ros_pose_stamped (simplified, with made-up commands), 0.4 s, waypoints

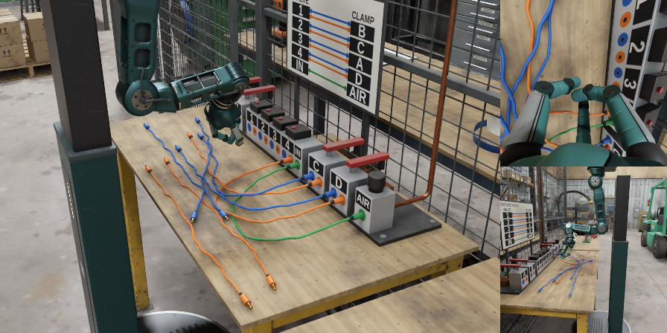R 323 100 917, 42 27 -87, 84 -47 26, 10, tips 0 -14 152, -10 -6 133, -12 7 152. Base. Camera -299 -1374 1605, 37 82 -44, 91 -42 -2
pose: {position: {x: 0.3228, y: 0.0998, z: 0.9167}, orientation: {x: -0.817, y: -0.517, z: -0.257, w: 0.002}}
gripper: {position: 0.0101}
thumb: {thumb_x: 0.0000, thumb_y: -0.0140, thumb_z: 0.1522}
index: {index_x: -0.0101, index_y: -0.0058, index_z: 0.1333}
middle: {middle_x: -0.0124, middle_y: 0.0072, middle_z: 0.1524}
base: {forward: 0.0000, left: 0.0000, turn_left: 0.000}

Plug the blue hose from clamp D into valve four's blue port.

pose: {position: {x: 0.2603, y: 0.1781, z: 0.9089}, orientation: {x: -0.676, y: -0.684, z: -0.264, w: 0.069}}
gripper: {position: 0.0107}
thumb: {thumb_x: 0.0000, thumb_y: -0.0135, thumb_z: 0.1513}
index: {index_x: -0.0091, index_y: -0.0050, index_z: 0.1342}
middle: {middle_x: -0.0127, middle_y: 0.0076, middle_z: 0.1524}
base: {forward: 0.0002, left: 0.0000, turn_left: 0.000}
